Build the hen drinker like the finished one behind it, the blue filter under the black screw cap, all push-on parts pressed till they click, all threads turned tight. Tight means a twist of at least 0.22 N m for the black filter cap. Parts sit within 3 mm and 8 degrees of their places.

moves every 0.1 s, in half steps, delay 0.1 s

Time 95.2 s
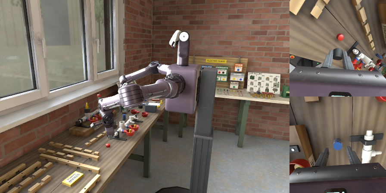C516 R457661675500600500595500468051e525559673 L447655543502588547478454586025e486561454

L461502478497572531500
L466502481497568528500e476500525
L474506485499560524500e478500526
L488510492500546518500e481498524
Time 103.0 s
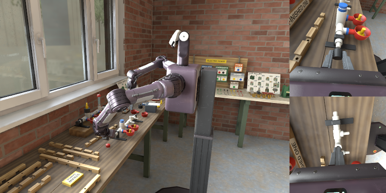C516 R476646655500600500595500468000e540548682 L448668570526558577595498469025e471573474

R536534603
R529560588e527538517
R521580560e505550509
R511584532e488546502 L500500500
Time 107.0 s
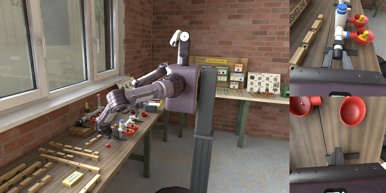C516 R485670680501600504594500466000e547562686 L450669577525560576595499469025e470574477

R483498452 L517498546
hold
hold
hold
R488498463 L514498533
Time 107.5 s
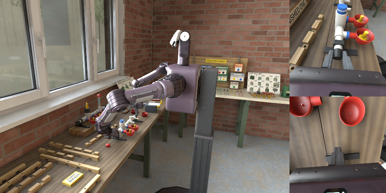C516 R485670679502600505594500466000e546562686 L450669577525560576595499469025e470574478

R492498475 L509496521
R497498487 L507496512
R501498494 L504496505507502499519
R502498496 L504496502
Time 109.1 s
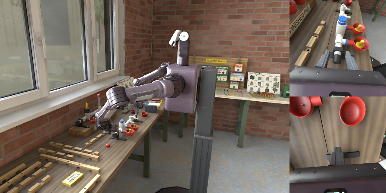C516 R484667681497600500593503463000e551562688 L449660578525559577597492475044e471570475

R479466512496562529540 L490478513470452457500
R474466509490572535540 L489478515467446454500
R471466509484574537540 L489476515470442455500
R469466510478572536534 L489476515471440456500
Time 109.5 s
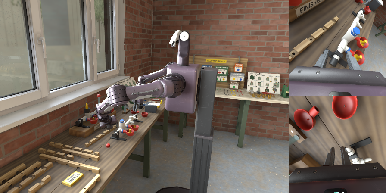C516 R479660684475597501562517424024e564563691 L447655581518570570590460517050e470568475

R472464510475570536500e551504505 L486476514473438458500
R474466509473564533500e543504501 L486474514475436461500
R477468506472556531500e534504500 L487476513476434462500
R484476506476542525500 L487476513478432464500e486490530
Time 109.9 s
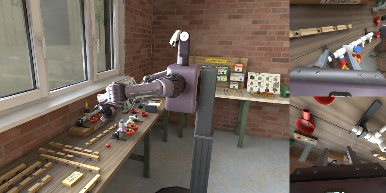C516 R473653686451587503511510401051e576565691 L444650585509579561554445564050e469567478

R490482503484526516500 L487474513479430465500e484486534
R496492498492512506500 L487474513482430468500
L486476512483428470500
L488478510487432475500
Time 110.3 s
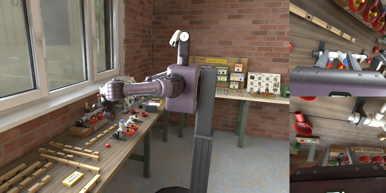C516 R471650687443582504493500400051e581565691 L441644588500587550499450587050e466564484

R502498499 L491480510491440479500
L494484508493454485500
L495488504495470491500
L500494500498486494500
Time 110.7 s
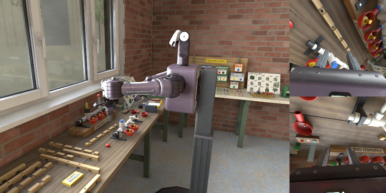C516 R471650687443582504494500400051e581565691 L438641591494590542457459581050e464564491

hold
L500498497
L500498497501500502500
hold
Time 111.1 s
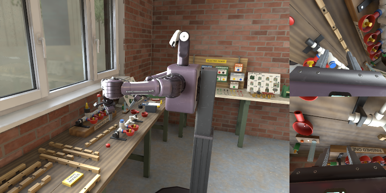C516 R471650687443582504494500400051e581565691 L438640591494591542453461579050e464564492

hold
hold
hold
L502500496
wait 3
B500499500
B500496500
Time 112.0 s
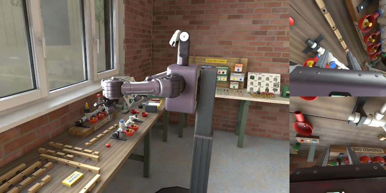C516 R471650687443582504494500400051e581565691 L438640591494591542453460579050e464564491

B500491500
B500486500
B501482500
B501478500
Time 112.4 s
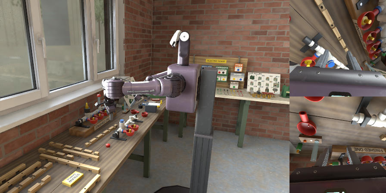C516 R472650691443582504494500400051e582565694 L439640595494591542453460579050e465564495

B501473500
B501469501
B501466501
B501462500
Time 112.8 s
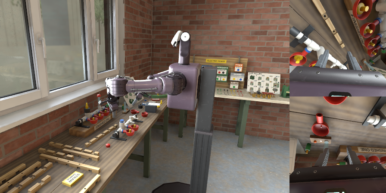C516 R475650703443582503494500400051e585565705 L443640607493591542453460579050e468564506

B501458500
B501455501
B501452501
B502449500
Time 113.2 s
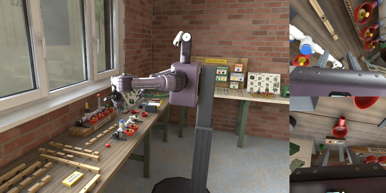C516 R481650721443582503494500400051e590565723 L449640625493591542453460579050e474564523

B502446500
B502443501
B501441501
B501440501
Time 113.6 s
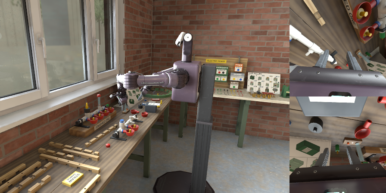C516 R489650748443582503494500400051e599565753 L457640652493591542453460579050e483564552

B502439500
B502437501
B502436501
B502436501
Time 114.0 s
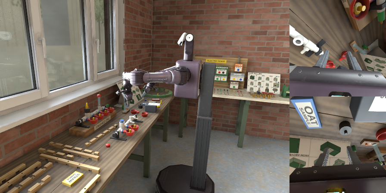C516 R497650775443582503494500400051e607565779 L465640678493591542453460579050e492564579

B502436500
B502436501
B502436501
B501437501
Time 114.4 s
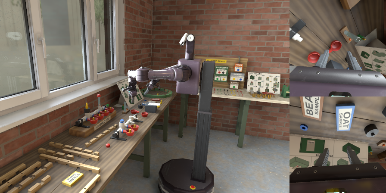C516 R504650799443582503495500400051e613565800 L472640702493591542453460579050e498564600

B501438500
B502439501
B502441501
B502443501
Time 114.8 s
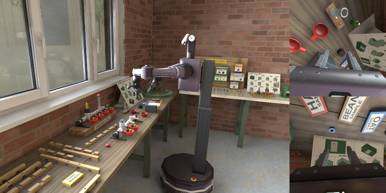C516 R512650825443582503495500400051e621565827 L480640728493591542452460578050e507564626

B502445500
R502496496501500502500 B501448500
B501451501
B501453501
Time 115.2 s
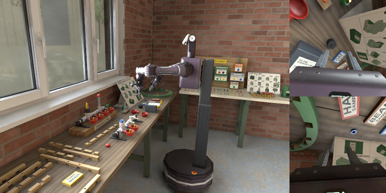C516 R519650848443582503495500400051e628565851 L487640752493591542452460578050e514564650

R502498496500500500500 B501457501
B501460500
R500498497 B501464500
B501468500
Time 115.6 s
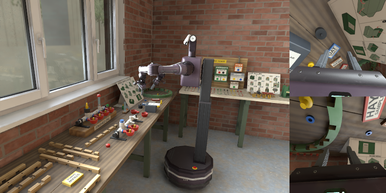C516 R524650868443582503495500400051e635565873 L493640771493591542452460578050e521564672

B501472501
B501476501
B501480500
B500485500
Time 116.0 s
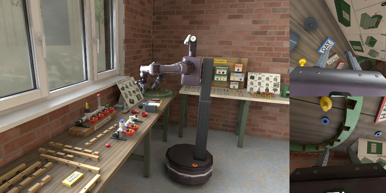C516 R527650879443582503495500400051e637565884 L496640782493591542452460578050e524564682

B500489500
B500494500
hold
hold
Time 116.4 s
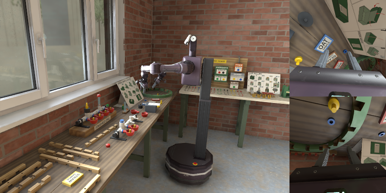C516 R528650882443582503495500400051e638565887 L497640785493591541452460578050e525564685

hold
hold
hold
hold
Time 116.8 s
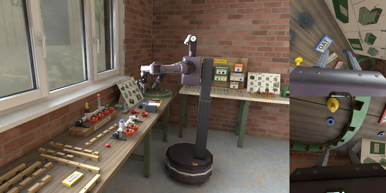C516 R528650881443582503495500400051e638565887 L497640784493591542452460578050e525564685

hold
hold
R511526504
R519554513
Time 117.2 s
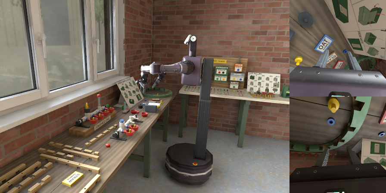C516 R528650881442582503495500400051e638565887 L497640784493591542452460578050e525564685

R520554515
R515540508
R510522502
R504504499
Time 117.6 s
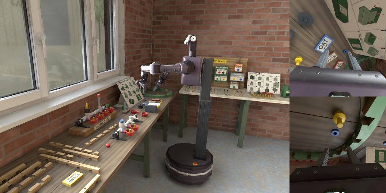C516 R532662884443582503495500400051e638567887 L497640785493591542452460578050e525564685

hold
hold
R497532503
R494564505
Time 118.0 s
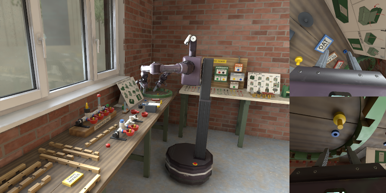C516 R532663885442582503495500400051e638567887 L497640784493591542452460578050e525564685

R494566502
R497550500
R500528497
R502508499501500502460
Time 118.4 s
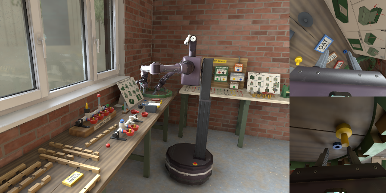C516 R531677886443582503495500400051e630572887 L497640785493591542452460578050e525564685

R502500499500500500460
R503500497500500500460
hold
R502498499502500499460
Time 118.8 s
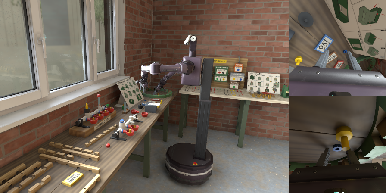C516 R531677886443582503495500400039e630572887 L497640784493591542452460578050e525564685

R502498499500500500468
R500498497
hold
hold
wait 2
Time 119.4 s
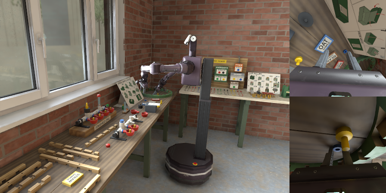C516 R531677886443582503495500400024e630572887 L497640784493591542452460578050e525564685

R502476499e498488501
R502456499503498500500 L503500503502496499490
R506460498513484497500 L507508528505480491500
R512474495525468495500 L512518555510458484500
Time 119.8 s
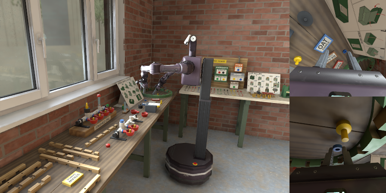C516 R531672886443582503498502400024e632570887 L497641786493590542449460576050e525564686

R516476497536452493500 L515530584514440476500
R520472499543440493500 L519536601517428467500
R523468499545434491500 L521542607520422465500
R523468496546432490500 L519546604522422464500
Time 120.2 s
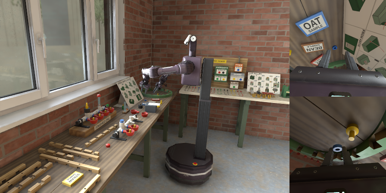C516 R535665886446584505543532416024e638567887 L502650809489587548409472531040e523577702

R525468495546432490500 L518550594522428464500e516564572
R525470495545432489500 L515550581520436465500e521558566
R527472495545432489500 L512542558517450473500e521548550
R530474496544430487500 L507528536512468483500
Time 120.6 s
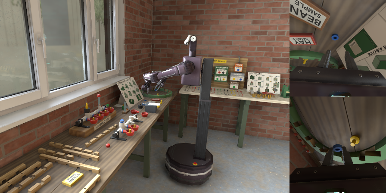C516 R541659885451587508579549464024e643565886 L505660827487583554402496481040e528590716

R532474494541430487500 L504512515506484492500
R530474496541430487500
R532476494541428487500 L500498497
R530476496538430486500
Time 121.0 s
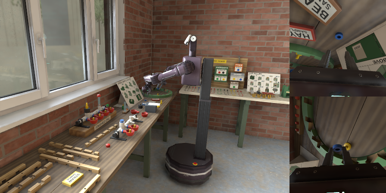C516 R548654884455589510587541526024e649565885 L505662829486582555403500474040e529592717

R529478497535434486500
R526482497531442487500
R520484496524456491500
R513488497516472494500
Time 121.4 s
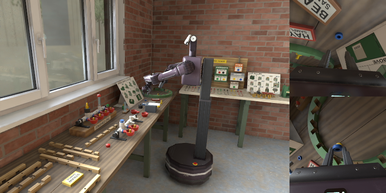C516 R552650884459590512572524566024e652565884 L505662830486582556403500475040e529592717

R506494498507486496500
hold
hold
hold
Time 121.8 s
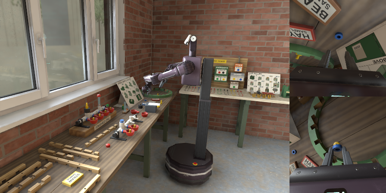C516 R554649884460591512565519573024e653565884 L505662829486582556403500475040e529592717

hold
R502498496
R503498495
hold
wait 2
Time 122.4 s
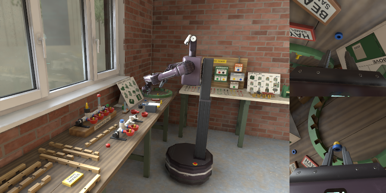C516 R554649884460591512566519573024e653565884 L505662829486582556403500475040e529592717

L502532499
L502564499
L503566497
L500548497
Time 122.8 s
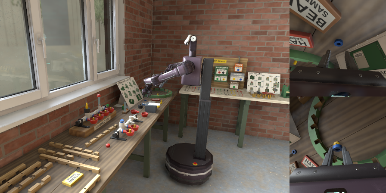C516 R554649884460591512566519573024e653565884 L505672830486582555403500475040e530595719

L502528496
L502510496500500500460
L500502497
hold
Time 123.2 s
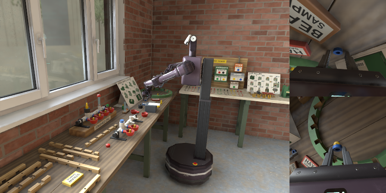C516 R554649884460591512566519573024e653565884 L505677830486582555403500475040e532598720

hold
hold
hold
hold
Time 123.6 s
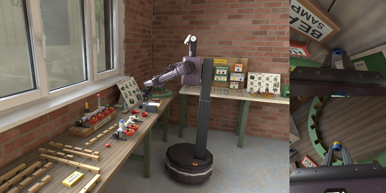C516 R554649884460591512566519573024e653565884 L505677830486582555403500475026e532598720

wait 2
L504470489496508508500
L506442479493518519500
L511432463483538535500e471444475
L516436445471556550500e468426474
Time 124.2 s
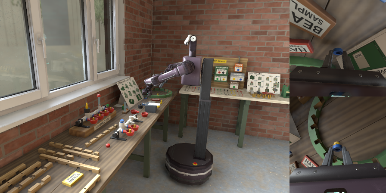C516 R554649884460591512566519573024e653565884 L506669827483583553402489485026e530595717

L519442435466564557500e472422476
L519448432462566555500
L520458427458568553500
L520466421455568553500
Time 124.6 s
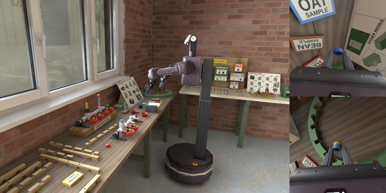C516 R554649884460591512566519573024e653566884 L510657813470585543421453539026e524579710

L523476416453568550500
L525484411450568547500e496438493
L525488411448568543500e500438500
L525488411446566542500e503446503
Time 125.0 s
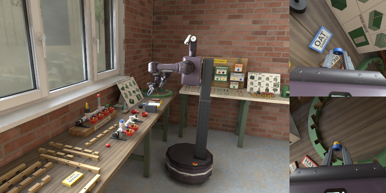C516 R554649884460591512566519573024e653566884 L514652794457585532474455585026e522564707

L523490416447562536500e503454510
L523490424450556531500e504460515
L517492442460542523500e504472517
L511496463473526515500e504480517
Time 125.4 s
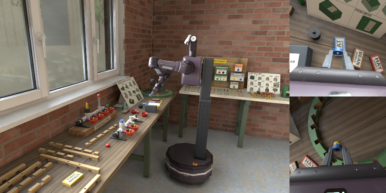C516 R554649884460591512566519573024e653565884 L519649776446581521527494596026e523552708

L506498482487512506500e502492509
L502498493497504503500
hold
L503500497500500500500
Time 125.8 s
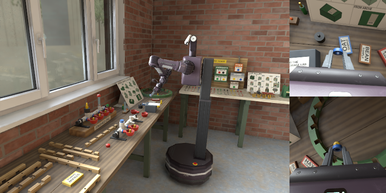C516 R554649884460591512566519573024e653566884 L519649773444581519533500594026e523551709

hold
hold
B500504500
B499511500
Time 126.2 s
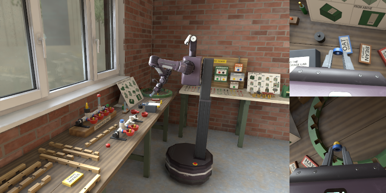C516 R554649884460591512566519573024e653566884 L520649773444581519533500594026e523551709

B498519500
B498526500
B497533500
B496539500
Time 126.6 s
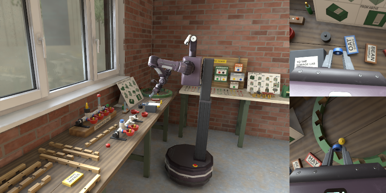C516 R551649872460591512566519573024e650565873 L517649762444581519533500594026e521551697

B496545500
B496551500
B495556500
B495559500
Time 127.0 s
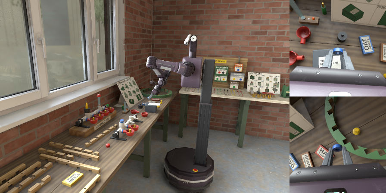C516 R547649854460591512566519573024e647565857 L513649744444581519533500594026e517551682

B495563500
B494566500
B494568500
B494569500
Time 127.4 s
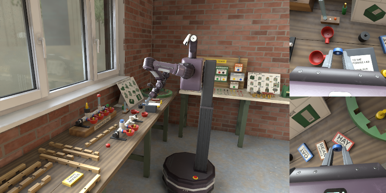C516 R540649826460591512566519573024e641565830 L506649716445581519533500594026e511551655

B494569499
B494568499
B494567500
B494566500
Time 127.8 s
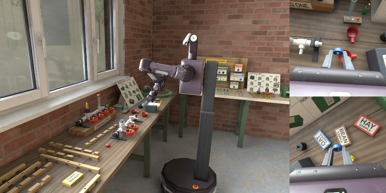C516 R533649796460591512566519573024e634566800 L499649685445581519533500594026e504551625

B494562500
B495558500
B495554500
B496549500
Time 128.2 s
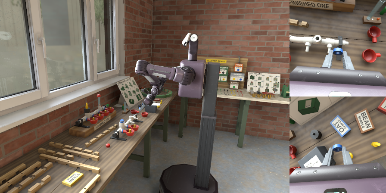C516 R527649766460591513566519573024e626566766 L492649656445581519533500594026e496551592

B496543500
B497537500
B497531500
B498523500
